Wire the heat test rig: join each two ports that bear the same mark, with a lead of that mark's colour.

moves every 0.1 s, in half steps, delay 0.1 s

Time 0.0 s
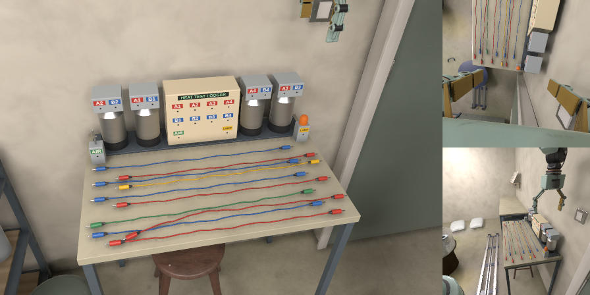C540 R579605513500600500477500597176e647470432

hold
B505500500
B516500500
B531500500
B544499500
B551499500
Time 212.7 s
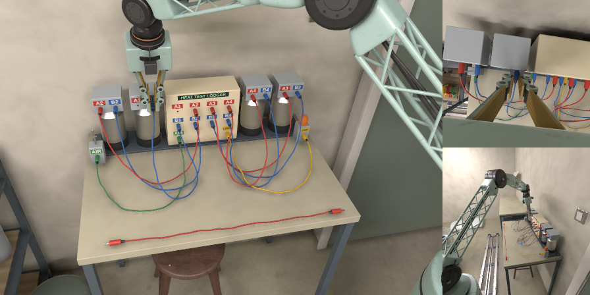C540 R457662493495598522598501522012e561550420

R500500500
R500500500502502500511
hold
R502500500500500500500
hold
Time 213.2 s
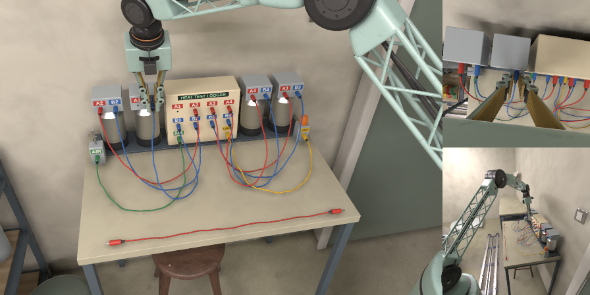C540 R457662493495597522598500521019e561550420

R500496498
R500486496
R502472492
R516458482500506500500
R534452474500512500500
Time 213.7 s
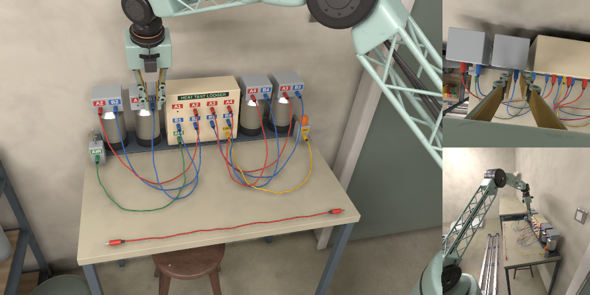C540 R457659492495597522598500522023e562549419

R560458462500520498500
R582474457500524498500
R592496455500526498500
R598510457500528498500
R596522459498530496500
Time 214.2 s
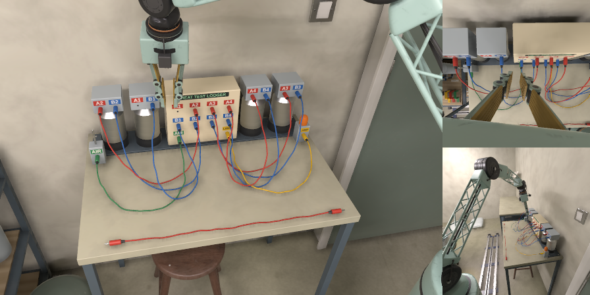C540 R474651483498597524600501504023e575534410

R598526461498532496500
R596532463498532494500
R596534463498532494500
R594536463498532496500
R594534463498534496500
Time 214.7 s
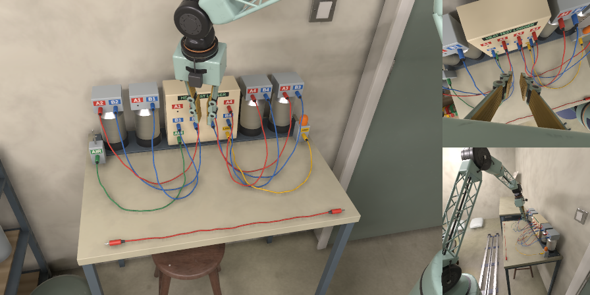C540 R502660471505597524596501473023e591521402

R594536463498534496500
R594538465498534494500
R594538465498534494500
R592538463498534496500
R594538463498534496500
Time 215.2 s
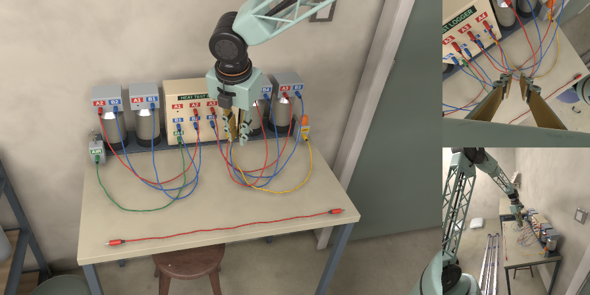C540 R525668462513597522585501447023e598516399

R594534463498532496500
R592538463498532496500
R592538463498532496500
R592536465498532496500
R594536465498532496500
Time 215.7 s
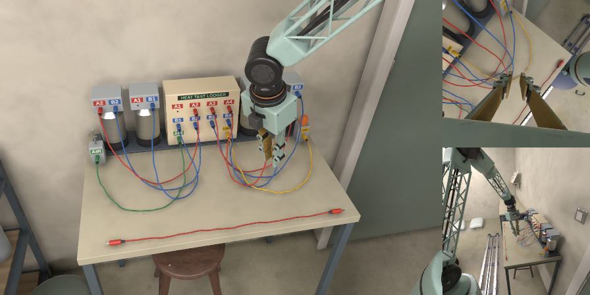C540 R553680451519597517563501422023e607511397

R594536463498532496500
R594536463498532496500
R592534463498530498500
R592534463500528498500
R592534463500528496500
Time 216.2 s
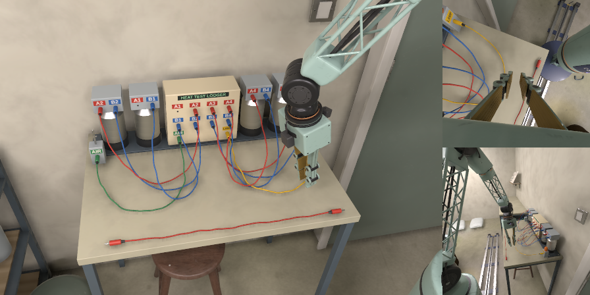C540 R576689442524597511541500409023e612509397

R586532465498526496500
R576526469498520496500
R562520475498516498500
R542514484500510498500
R526510490
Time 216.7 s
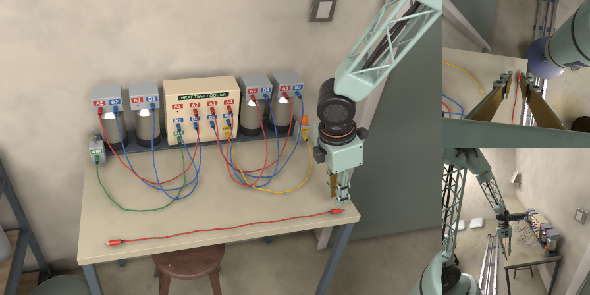C540 R600697433526596506520500402023e617508399

R510504494
R504502498
R500500500498500498500
hold
hold
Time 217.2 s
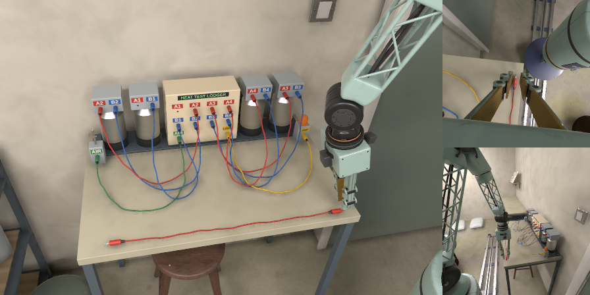C540 R602698432527596505519500402023e617508399

hold
R492508498
R482518496
R474528496
R476532496500498500500
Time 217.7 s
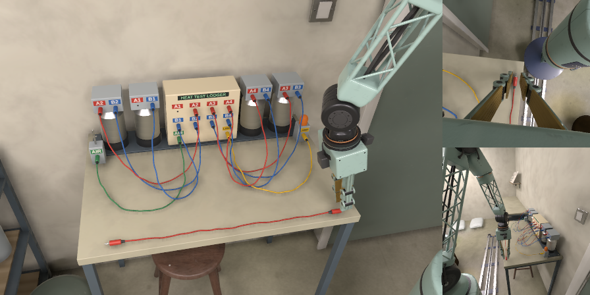C540 R600700432527596505519500402023e614509401

R482530498
R488522498
R494512498
R498506498
hold
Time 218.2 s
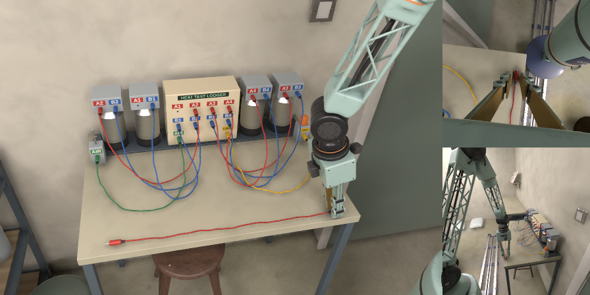C540 R596706431528596505520500402023e605514404

hold
hold
R498500500500500500476
hold
hold
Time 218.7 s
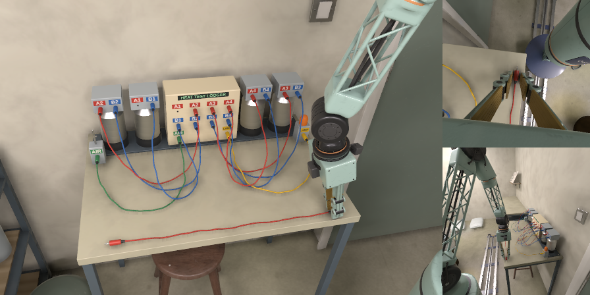C540 R596707431527596505520500402023e605514404

hold
hold
hold
R500498500
R500488502
R498472502
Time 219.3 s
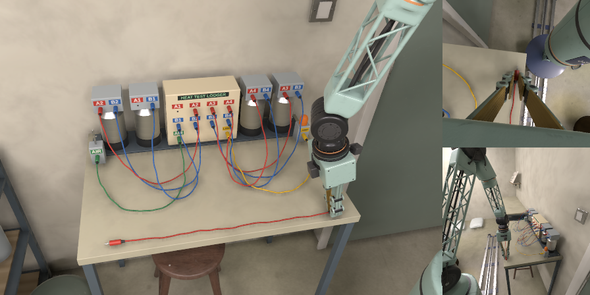C540 R595706431527596505520500402012e606513403

R490452506500492500500
R478436510500484500500
R464426516500478500500
R448420522500474498500
R434422527500472498500
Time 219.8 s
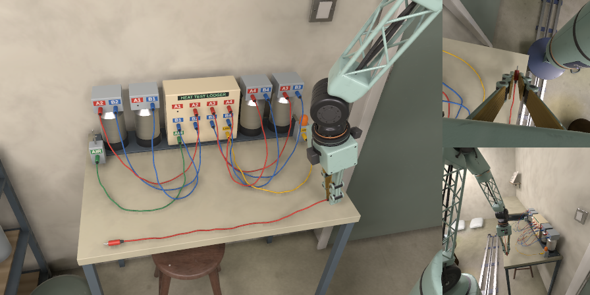C540 R591693433525596508530500405012e616507395

R426428529500470498500
R420436529500468500500
R416442531502468500500
R412448531502466500500
R408454531500466502500
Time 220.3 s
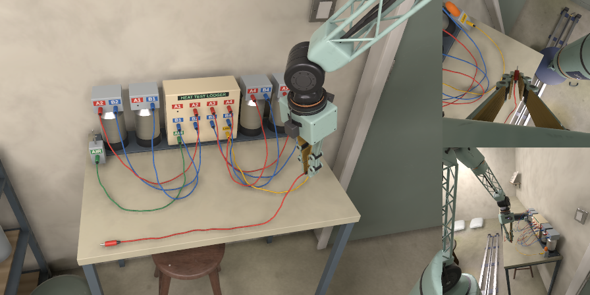C540 R571674440524596515555499417012e620505389

R406460533500464502500
R404466533502464502500
R402472533502464502500
R400476533502464504500
R398482535502464504500
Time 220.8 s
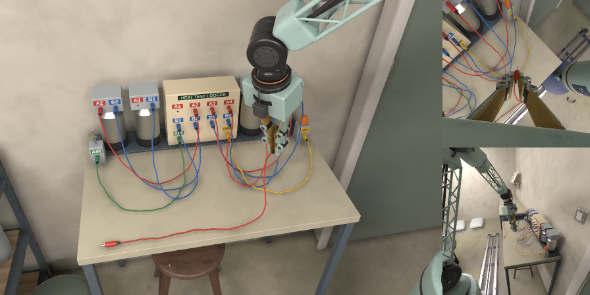C540 R543662450518596521581498441012e610508390

R398486535502464504500
R398492537502464502500
R398496537502464504500
R398504539502464504500
R400508539502466504500
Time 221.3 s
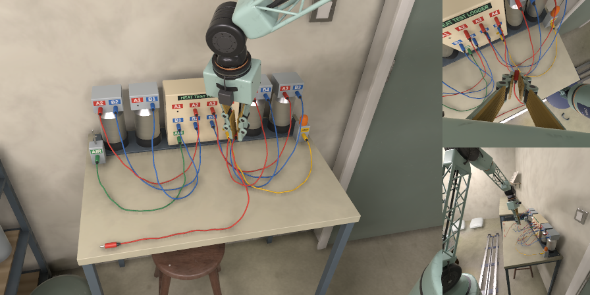C540 R516659459510596525595498470012e596516395

R400514543502466504500
R404518547502466506500
R408526553502466506500
R414532557504468506500
R423538565504470504500
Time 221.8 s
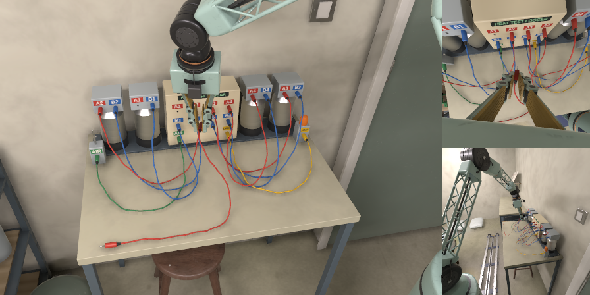C540 R493662469503597526600498497012e584525402

R439538572502472504500
R459532572502476506500
R477522566502482506500
R490510548
R494506532502496502500
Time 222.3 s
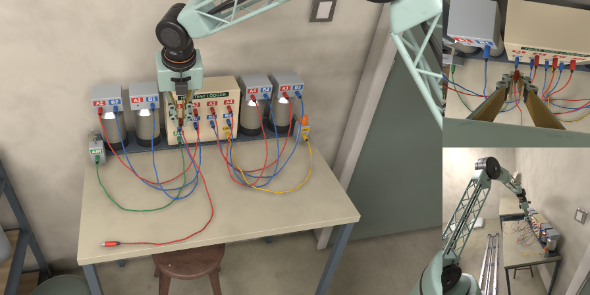C540 R478671488495597526598499521012e574536415

R498500516
hold
hold
R500500500502500500500
hold
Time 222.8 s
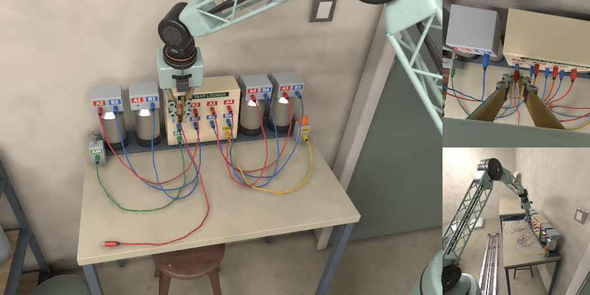C540 R478671491494596527598500522012e574537416

hold
R498500506
R496500512
R496500518
R496500518
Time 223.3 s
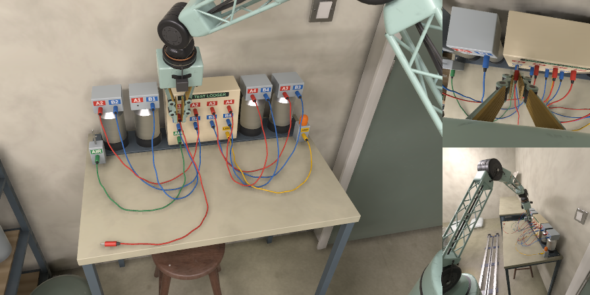C540 R477671492494596527598500522012e574537416

R496500520500500502500
R494500522
R494500526
R494500526
R494500522
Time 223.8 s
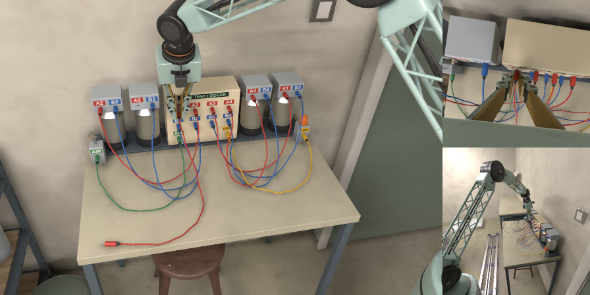C540 R476671496495597525598500521012e573540419

hold
R498500506
R500500500
R500500500
hold
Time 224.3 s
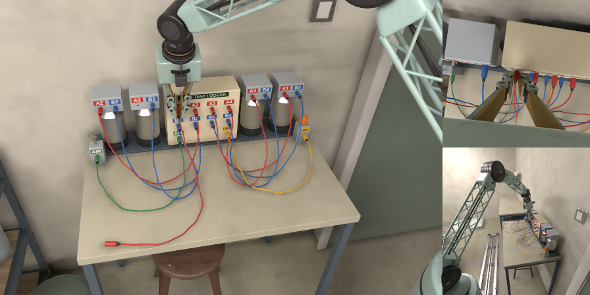C540 R476671497494596527598500522012e573540419

hold
R500500502500500500511
hold
hold
hold
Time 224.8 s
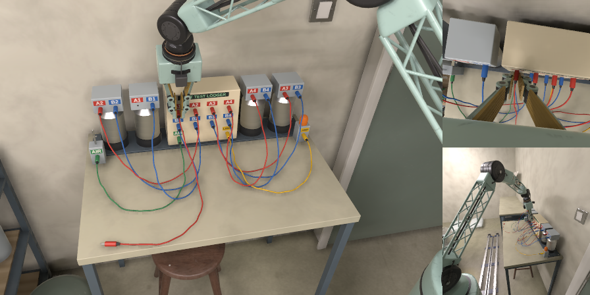C540 R476671498494596526598500522021e573540420

hold
hold
R502492498
R502480494
R498466482500496500500
R494456464500490500500
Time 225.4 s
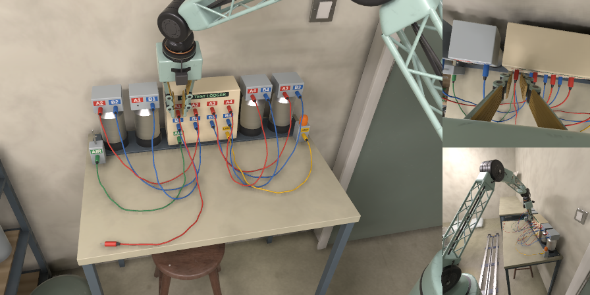C540 R476668497493596527598501522024e574539419

R486460440500480498500
R475474416500472498500
R465496404498466498500
R461512404498464498500
R461526408498462498500
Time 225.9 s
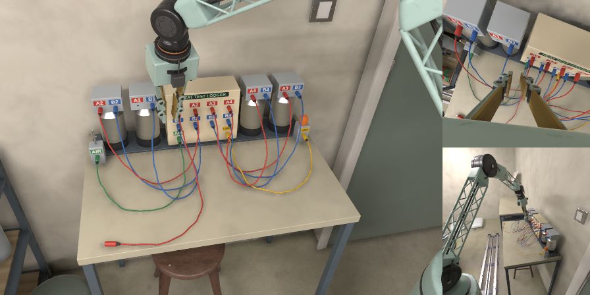C540 R470662477488596525590499544024e576532409

R461534408498462498500
R463536412496462500500
R463538416496462500500
R463540418496462500500
R463542418496462500500
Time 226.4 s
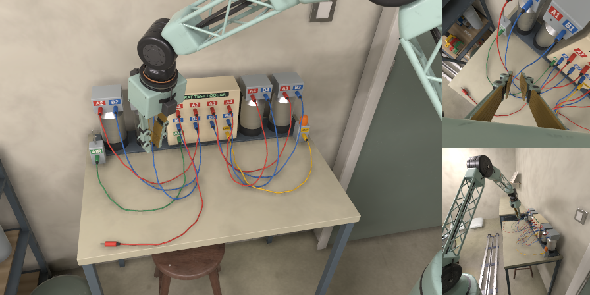C540 R460671453483597519569498573024e572532400

R465540420496462500500
R465540420496462500500
R463542418496462500500
R461542418496462500500
R461542416496462500500
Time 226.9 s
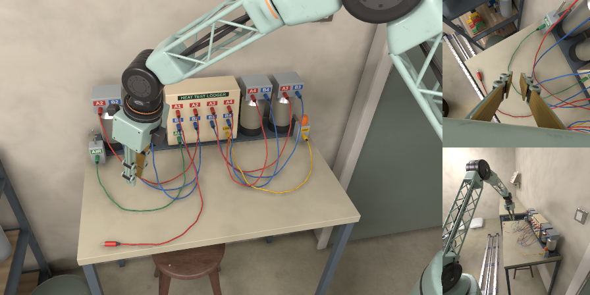C540 R450682431479597511539498592024e565536393

R461542412496464500500
R461544410496464500500
R461542412496464500500
R465538422496468500500
R469532434496476502500
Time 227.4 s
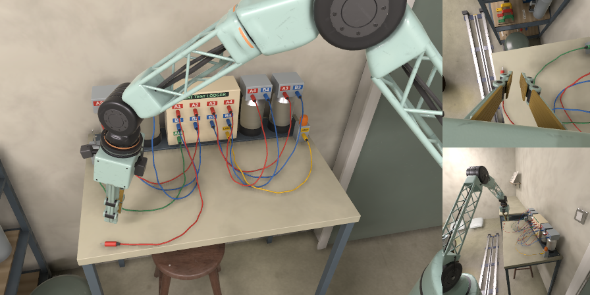C540 R440693407478598503506499600024e555544386

R476524450496484502500
R484516466498492502500
R492508482
R498502494
hold
